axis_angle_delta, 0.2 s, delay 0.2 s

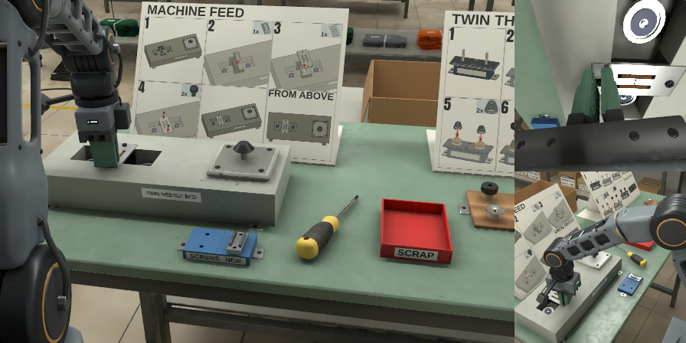R 500 73 74, 0 0 -100, 98 18 0, 7. Base. Camera -324 -314 516, 87 13 -48, 15 -99 -1

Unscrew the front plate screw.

position: 0.0 0.0 0.0; rotation: 0.01 0.00 1.00 17.5; gripper: 2.2
base: 0.0 0.0 0.0
